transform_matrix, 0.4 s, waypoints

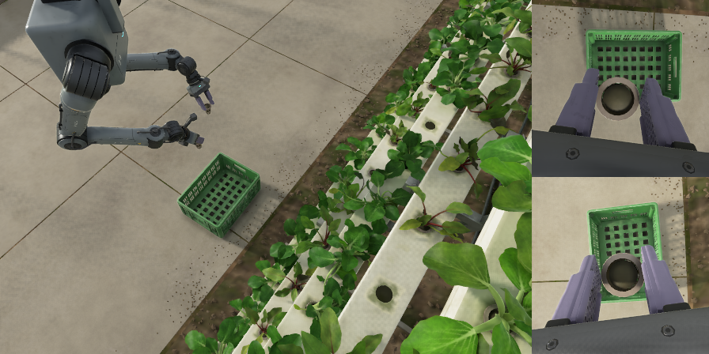R 250 -37 779, 33 42 -85, 79 -61 0, 40. L 308 161 779, 28 -36 -89, -79 -61 0, 41. Base. Camera 457 -1075 2096, 5 51 -86, 99 -14 -3
right matrix: 0.520 0.789 0.328 0.250 0.669 -0.615 0.418 -0.037 0.531 0.001 -0.847 0.779; gripper: 0.040
left matrix: 0.544 -0.789 0.284 0.308 -0.700 -0.614 -0.364 0.161 0.462 0.000 -0.887 0.779; gripper: 0.041
base: 0.000 0.000 0.000

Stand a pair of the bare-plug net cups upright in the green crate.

right matrix: 0.520 0.789 0.328 0.250 0.669 -0.615 0.418 -0.037 0.531 0.002 -0.847 0.679; gripper: 0.037
left matrix: 0.544 -0.789 0.284 0.308 -0.700 -0.614 -0.364 0.161 0.462 -0.001 -0.887 0.679; gripper: 0.037
